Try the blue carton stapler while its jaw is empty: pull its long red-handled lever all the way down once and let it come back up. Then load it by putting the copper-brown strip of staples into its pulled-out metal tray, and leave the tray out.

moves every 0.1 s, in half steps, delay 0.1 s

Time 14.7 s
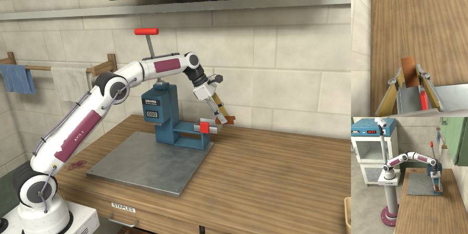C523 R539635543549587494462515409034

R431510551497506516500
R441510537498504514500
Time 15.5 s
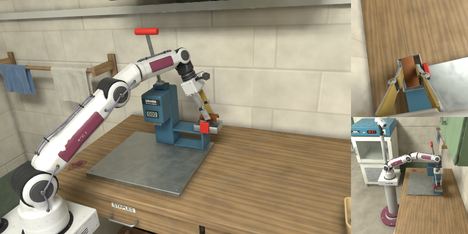C523 R525636554540591491456510411034

R500516502498500502500
R500532502495500505500
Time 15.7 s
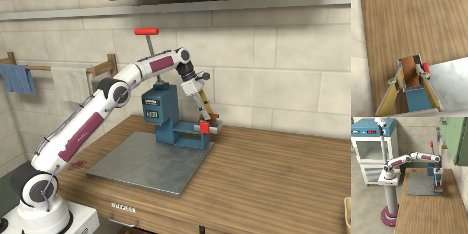C523 R525636554540591491456510411034

R499546504493500507500
R499548504493500507500
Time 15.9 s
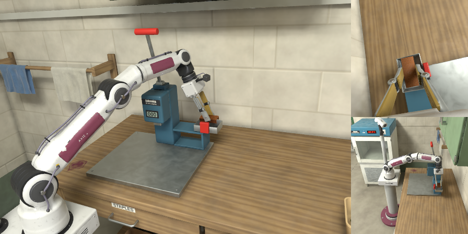C523 R525639555538592489456508411034

R499542506493498505500
R499536504493500505500
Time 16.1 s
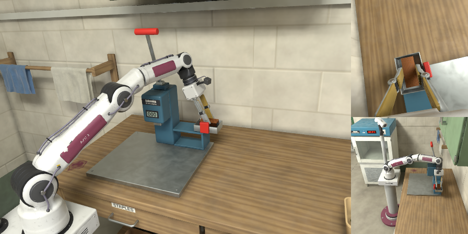C523 R525643555536592487456505411034

R500524502
hold
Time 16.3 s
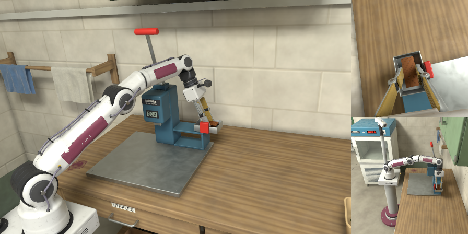C523 R525646555535592486456503410034

R500504500
hold
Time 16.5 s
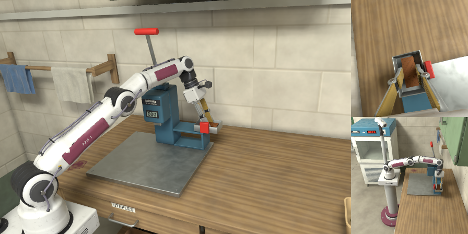C523 R525647555535593485456502410034

hold
hold
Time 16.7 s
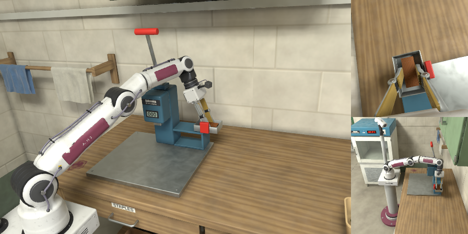C523 R525647555535593485456502410034

R500500500500498500510
R500500500500498500505
hold
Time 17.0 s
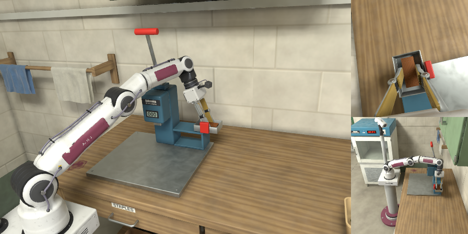C523 R525647555535593485456502410034

hold
hold
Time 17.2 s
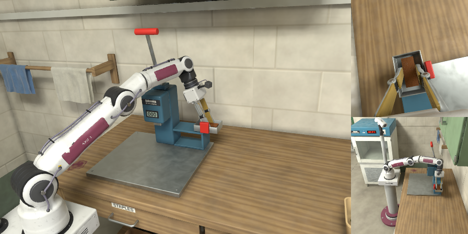C523 R525647555535593485456502410043

hold
hold
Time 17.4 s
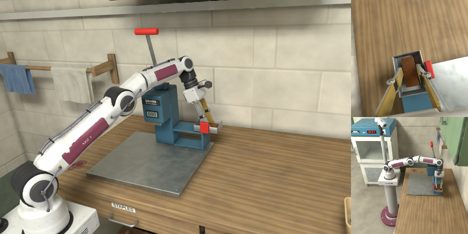C523 R525647555535593485456502410040

hold
R500490500502500500500
R498474498505500497500
R499452496509500495500
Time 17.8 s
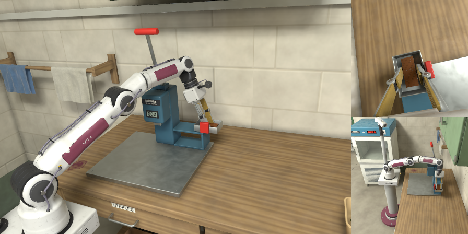C523 R525647555535593485456502410040

R499438494510500491500
R505430481508500491536
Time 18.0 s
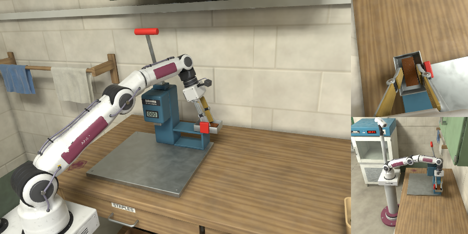C523 R525644555536592487456504410040

R515428456504502490500
R528430428499502492540
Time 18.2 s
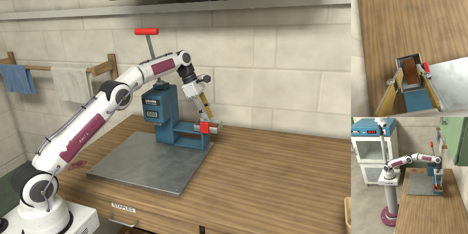C523 R525638554538592490457508410040

R538436405495502493540
R544440392493502495540
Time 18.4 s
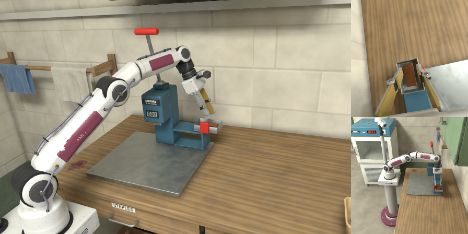C523 R527632549541591490456509411042

R545446384492502497527
R545448384
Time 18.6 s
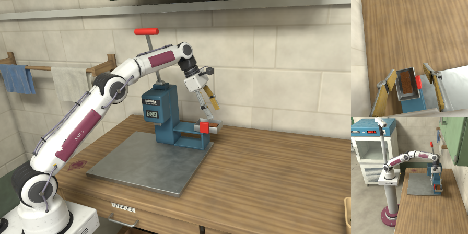C523 R530627541542590488456509411082

R543452384494500499500
R540456391494500499500
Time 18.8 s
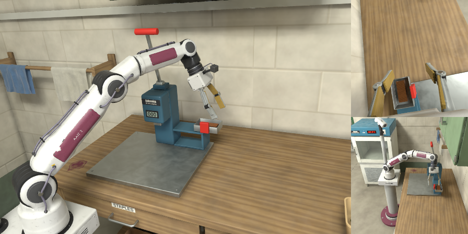C523 R534623531543589486456507411089

R535460400494500499500
R530468416494500499500
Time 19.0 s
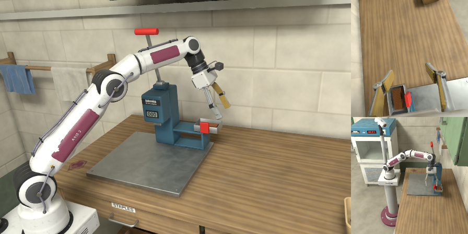C523 R537619522543589485456506411089

R525474433
R518482452
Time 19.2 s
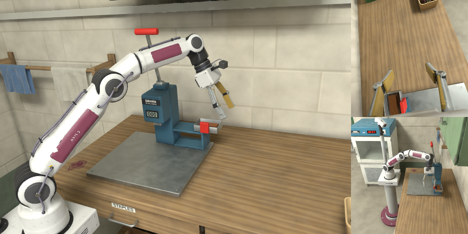C523 R540616515543589484456505410089

hold
hold
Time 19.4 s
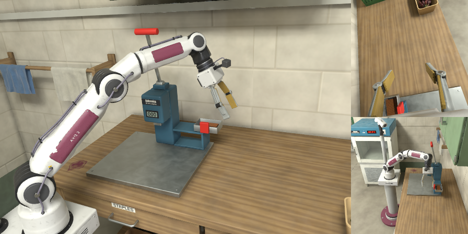C523 R542614510543589483456504410089

hold
hold
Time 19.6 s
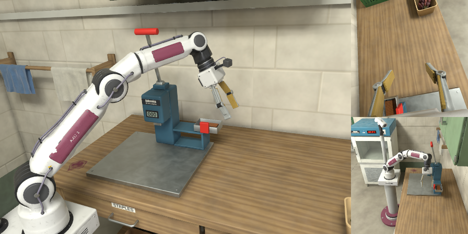C523 R542614509543589483456504410089

R500500500
hold
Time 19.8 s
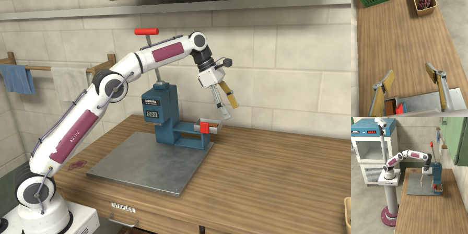C523 R542614508543589483456504410089

hold
hold
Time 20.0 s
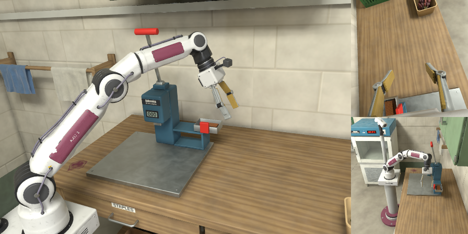C523 R542614508543589483456504410089

hold
hold
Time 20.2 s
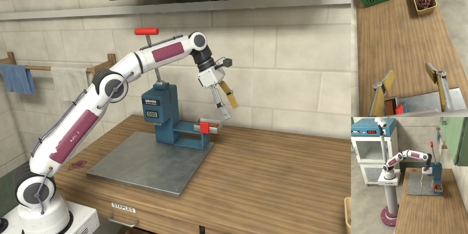C523 R542614508543589483456504410089

hold
hold
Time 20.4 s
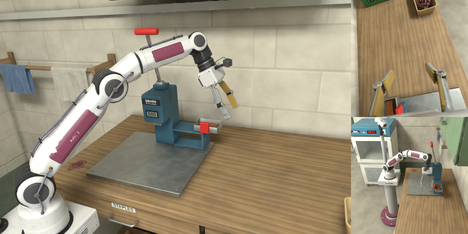C523 R542614508543589483456504410089

done
